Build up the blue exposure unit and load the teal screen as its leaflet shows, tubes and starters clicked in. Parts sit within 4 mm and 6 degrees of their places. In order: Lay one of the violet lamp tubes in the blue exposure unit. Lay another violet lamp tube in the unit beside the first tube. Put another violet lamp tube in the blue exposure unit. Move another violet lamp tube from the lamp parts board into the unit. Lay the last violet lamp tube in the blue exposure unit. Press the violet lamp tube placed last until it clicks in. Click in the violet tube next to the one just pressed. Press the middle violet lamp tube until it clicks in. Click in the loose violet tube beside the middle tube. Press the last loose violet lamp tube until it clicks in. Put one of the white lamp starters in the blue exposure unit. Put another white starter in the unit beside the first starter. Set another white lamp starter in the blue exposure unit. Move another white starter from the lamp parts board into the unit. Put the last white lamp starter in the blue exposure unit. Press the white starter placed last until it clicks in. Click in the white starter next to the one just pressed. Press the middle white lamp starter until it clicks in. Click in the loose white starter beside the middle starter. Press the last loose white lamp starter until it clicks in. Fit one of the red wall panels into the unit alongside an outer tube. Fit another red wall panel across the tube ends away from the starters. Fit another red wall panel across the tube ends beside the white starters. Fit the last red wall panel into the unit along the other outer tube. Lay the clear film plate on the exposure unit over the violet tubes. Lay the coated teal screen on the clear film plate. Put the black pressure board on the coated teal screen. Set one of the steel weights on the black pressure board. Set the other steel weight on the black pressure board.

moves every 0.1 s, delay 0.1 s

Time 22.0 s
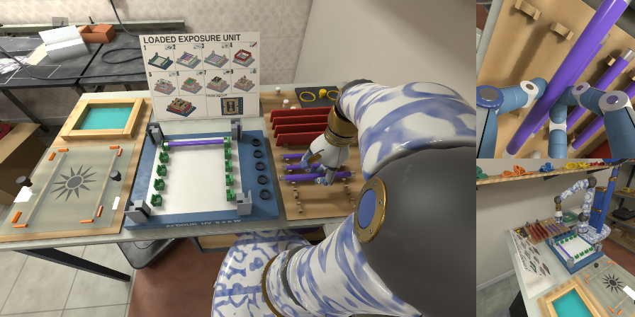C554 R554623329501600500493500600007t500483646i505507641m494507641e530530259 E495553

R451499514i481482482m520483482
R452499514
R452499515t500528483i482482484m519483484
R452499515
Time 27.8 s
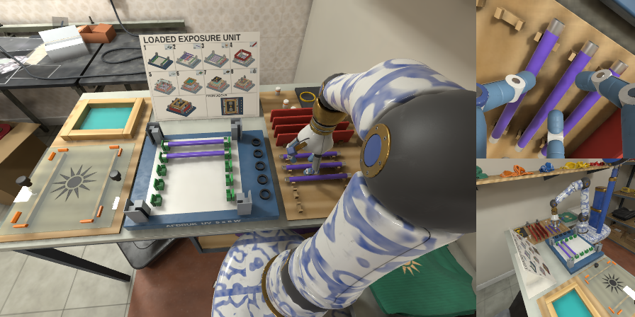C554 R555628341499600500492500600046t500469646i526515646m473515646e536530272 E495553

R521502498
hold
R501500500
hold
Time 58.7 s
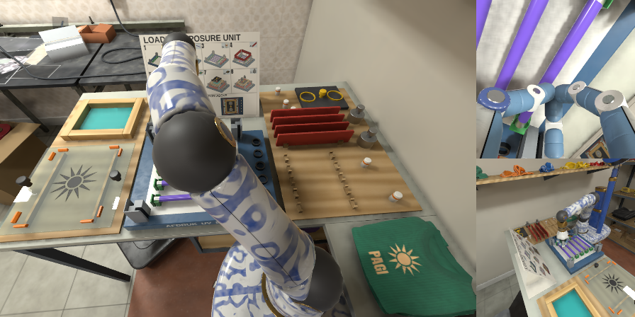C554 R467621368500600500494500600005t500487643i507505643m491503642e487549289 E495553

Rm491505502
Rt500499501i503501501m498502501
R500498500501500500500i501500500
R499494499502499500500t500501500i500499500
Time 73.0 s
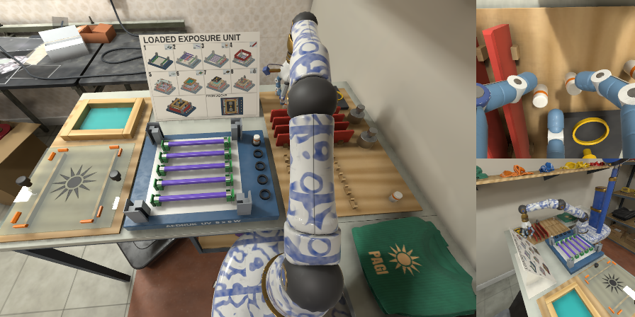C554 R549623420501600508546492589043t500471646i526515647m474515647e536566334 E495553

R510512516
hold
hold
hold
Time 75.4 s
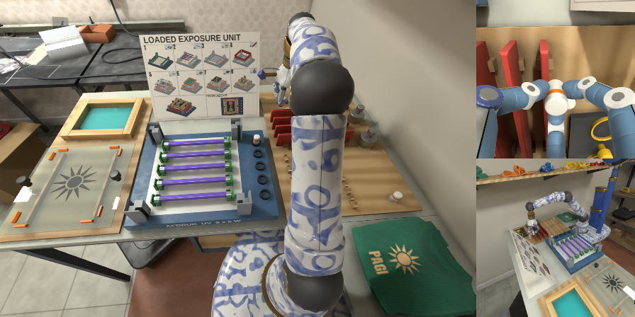C554 R542618403501599511545489589013t500485644i512508644m488507644e532550320 E495553

R478496454
R478496454
R478496454
R478496454
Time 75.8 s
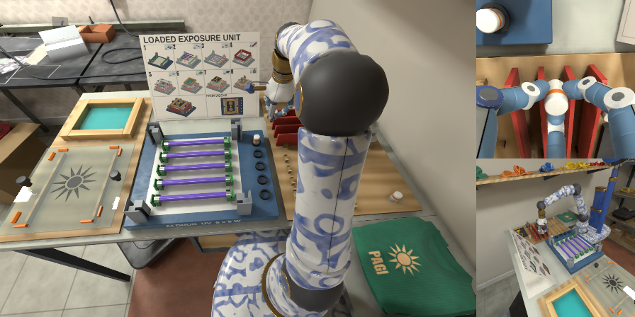C554 R532617383501599512545489589013t500485644i512508644m488507644e529538300 E495553

R479497454
R479501454499500499500
R480506457
R486515470
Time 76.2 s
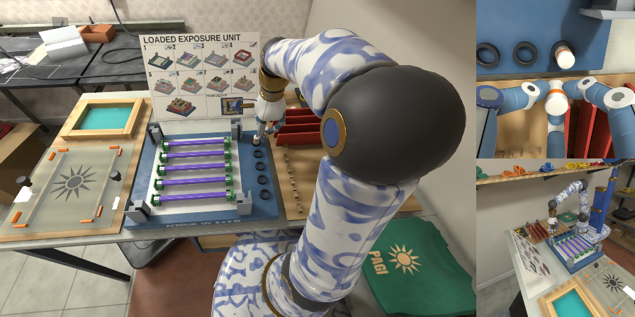C554 R522617363502599512545489589013t500485644i512508644m488507644e531532282 E495553

R493522484
R497517494
hold
hold
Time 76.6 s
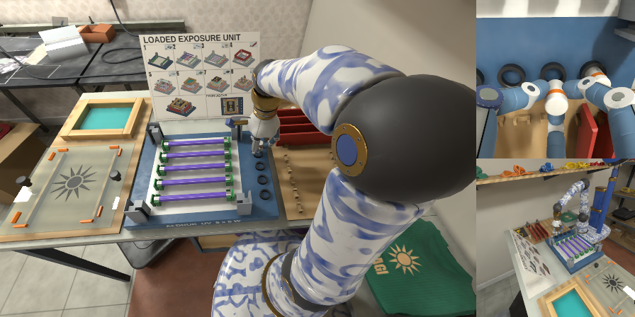C554 R519624357502599511545489589013t500485644i512508644m488507644e531531277 E495553

hold
R500506502496501502500
R499512503493501504500
R499511503495500503500
R500508500i459473451m541475451
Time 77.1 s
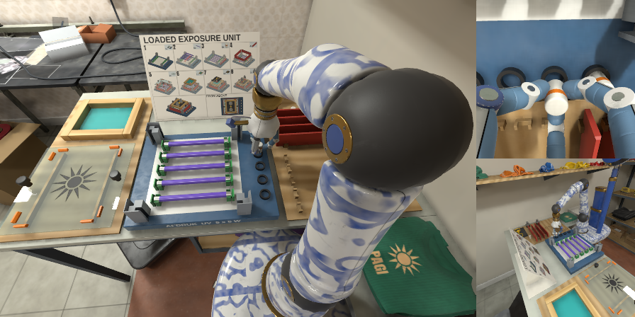C554 R519627357499600506545496589013t500485644i512508644m488507644e530532281 E495553

R500507499
R500506500
R500503500
R500501500
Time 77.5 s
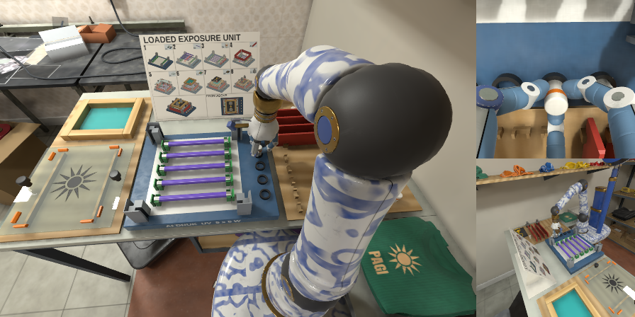C554 R519630357498600504545497589013t500485644i512508644m488507644e530532284 E495553

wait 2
Rt500522487i474483480m526484480
R500500500t500499500i499500500m501500500
Ri501500500m499500500
Rt500499500i501500500m499501500
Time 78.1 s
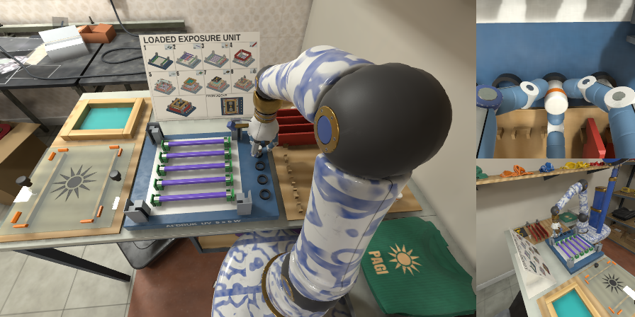C554 R519630357498600504545497589016t500483645i514509645m487507644e530532284 E495553

Rt500499499i500501499m499501500
Rt500499499i501501499m498501500
R500498500t500491501i508505501m489506502
R501493500t500488502i511506501m486508502
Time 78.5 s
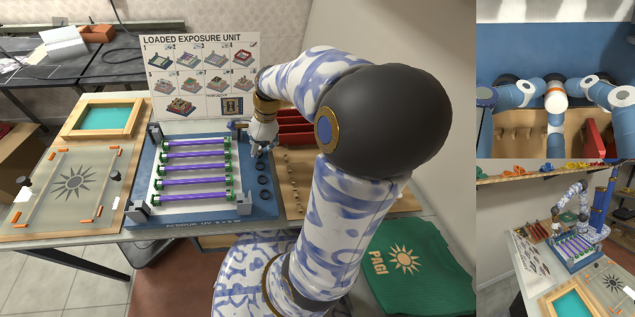C554 R519630357498600504545497589020t500481644i516510644m486508644e530532284 E495553

R506481498t500492502i508504502m489506502
R514472495500500499500m496502501
R529479490500499497500
R543492485500499495500
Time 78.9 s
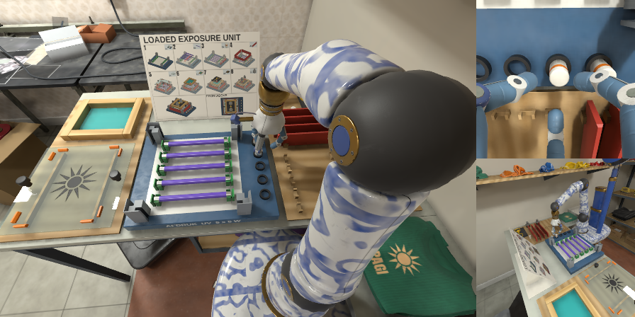C554 R523622356499600505545496589043t500471646i525515646m474515646e531531279 E495553

R549499482501500495500
R550502481501499495500
R550503482501499495500
R550503482501499495500t500499500
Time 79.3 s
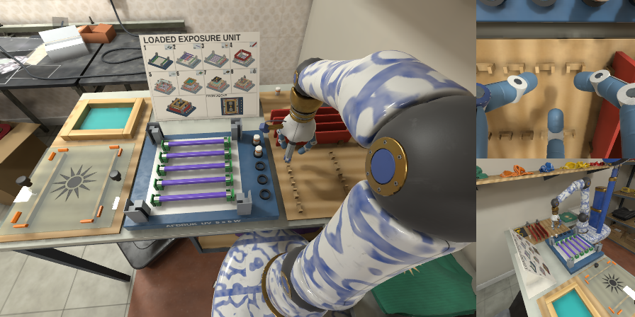C554 R545622347506600506543492590042t500471646i525515647m475515646e536530270 E495553

R551503481500499494500
R551504481500500494500
R551504482501500494500
R551504482501499494500
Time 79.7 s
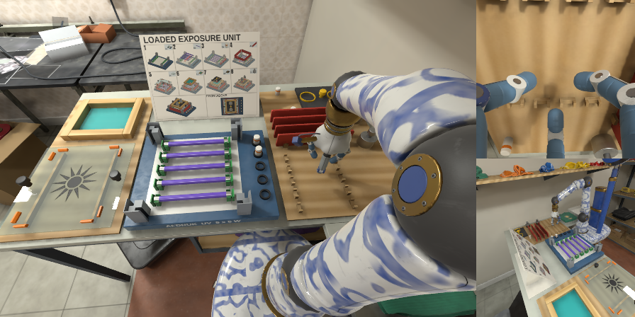C554 R567623339512599507542488590043t500470646i525515647m475515646e538530264 E495553

R551504481500499494500
R551503482500499494500
R551503482501499494500
R551504482501500495500
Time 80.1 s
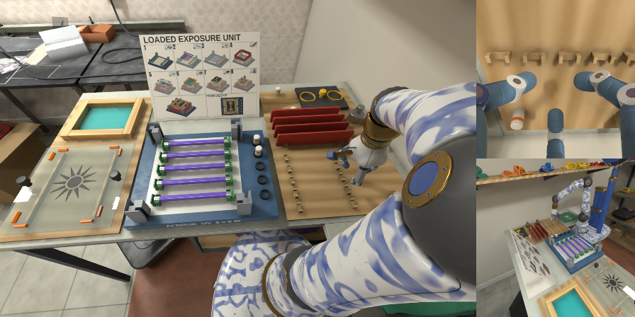C554 R589625330520598508539485591043t500470646i525515647m475515646e539530262 E495553

R551504482501500495500
R551504482501499494500
R546504483500499494500
R539503487500500495500
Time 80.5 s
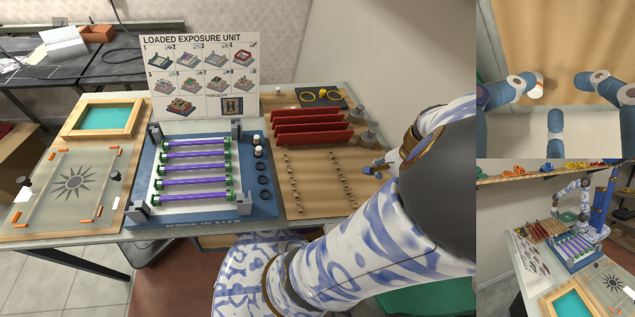C554 R610627322526596510537481591043t500470646i525515647m475515646e541530266 E495553

R524502492
hold
hold
hold
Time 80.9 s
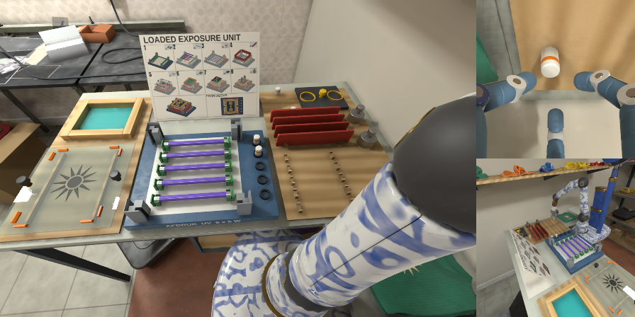C554 R618627318529595509537480591043t500470646i525515647m475515646e542531271 E495553

hold
hold
R500500501
hold
hold
